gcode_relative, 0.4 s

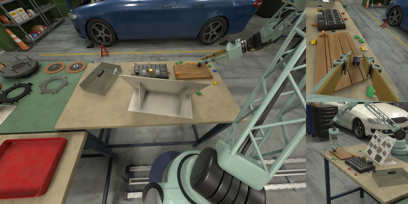R 820 -262 81, 34 71 -62, 90 -43 0, 41. Camera 53 207 583, 58 -3 -82, -4 -100 0

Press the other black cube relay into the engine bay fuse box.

G91 G1 X0.5 Y0.5 Z-25.8 A-0.1 B0.0 C0.3 S40.9
